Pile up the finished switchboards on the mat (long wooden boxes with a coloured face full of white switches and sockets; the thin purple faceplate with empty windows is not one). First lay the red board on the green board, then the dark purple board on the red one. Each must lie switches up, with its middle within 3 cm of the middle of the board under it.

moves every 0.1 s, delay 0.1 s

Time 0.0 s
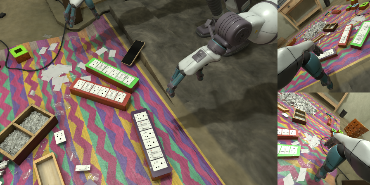C552 R428653489499600500412500452119t521486652i530630654m506630655e538605575 L545653382500600500587500549119t521513652i530370654m506370654e675597435

hold
R502501494500499500500t500503501i500497501m500496500
R504503486500497500500t500507501i500493501m500493500
R508506473500494500500t500510501i500490501m500495500
R511509460500490500500t500504500i500496500m500495500 L500500500
R514510450500488500500t500503500i500498500m500495500
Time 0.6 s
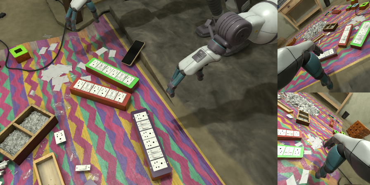C552 R431655482499600500415500447107t521495653i530620655m506624654e538606573 L545653382500600500587500549119t521513652i530370654m506370654e675597435

R516511446500487500500t500508501i500496500
R517512443499487500500t500501500i500499500m500499500
R517513443499487500500m500499500
R517512443499486500500
R517511443500486500500e477493476
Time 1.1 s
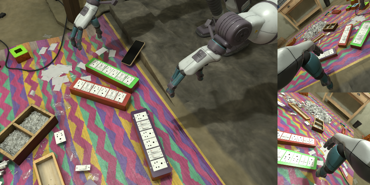C552 R440661454500600500430500429102t521497653i530619655m506620654e533606560 L545653382500600500587500549119t521513652i530370654m506370654e675597435

R517512443500487499500e472490478
R516513444499487500500e467486478
R516516444499487499500e470486474
R515518446499487500500e477487466
R515522448499487499500
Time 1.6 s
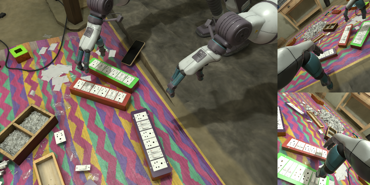C552 R449668425500600501448501414102t521497653i530619655m506619654e520600546 L545652382500600500587500549119t521513652i530370654m506370654e675597435

R514525453499487500500
R510525465499490500500
R506524479499493500500
R502517492499496500500
R500508498499498500500 L500500500
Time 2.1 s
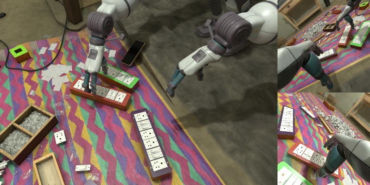C552 R454680408500600501464501407102t521497653i530619655m506619654e515595528 L545653382500600500587500549119t521513652i530370654m506370654e675597435

hold
R500499500
L500500500
R500501500t500502500i500499500m500498500
R500507500t500501500i500501500m500499500
R500514500t500510501i500495501m500497500
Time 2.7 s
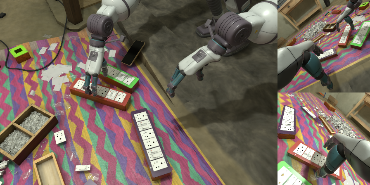C552 R454682407500600500465500406101t521498653i530619655m506618654e515595527 L545653382500600500587500549119t521513652i530370654m506370654e675597435

R500522500t500502500i500499500m500498500
R499527500t500502500i500497499m500496500
R499526500t500503499i500495499m500494500
R499522500t500507500i500492500m500491500
R499517501t500509500i500490500m500490500
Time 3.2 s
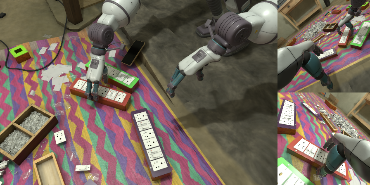C552 R454693407500600500465500406088t522504653i530613655m506612654e515593521 L545653382500600500587500549119t521513652i530370654m506370654e675597435

R500513500t500505500i500490500m500495500
Rt500503500i500501500m500502500
Rt500499500
R500500501t500512500i500491500m500494500
Rt501526498i500479499m500487499
